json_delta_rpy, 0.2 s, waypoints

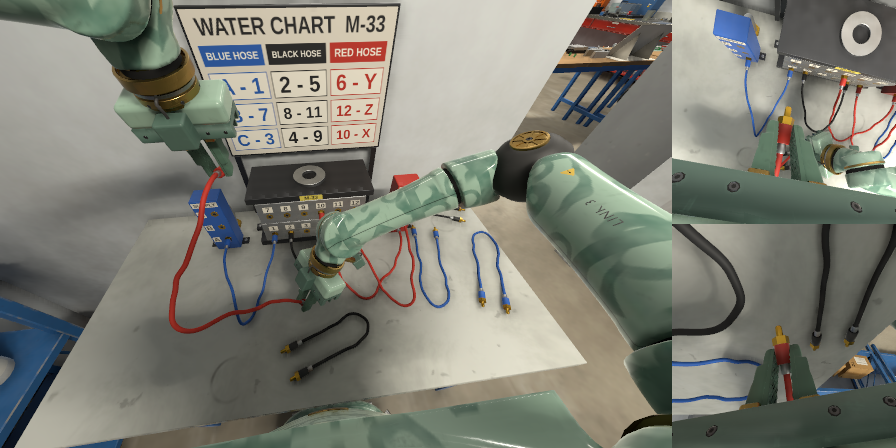R 351 38 79, -19 41 -89, -88 -47 -3, 14. L 456 139 375, 24 0 -97, 1 -100 1, 14. Base. Camera 135 -9 579, 66 -8 -75, -12 -99 0

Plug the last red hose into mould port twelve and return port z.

{"right": {"position": {"x": 12.4, "y": -28.4, "z": 43.6}, "rotation": {"roll": -0.5, "pitch": 0.1, "yaw": 2.0}, "grip": 0.00}, "left": {"position": {"x": 0.5, "y": -0.9, "z": -0.5}, "rotation": {"roll": 0.0, "pitch": 0.1, "yaw": 0.0}, "grip": 0.00}, "base": {"forward": 0.1, "left": 0.0, "turn_left": 0.0}}
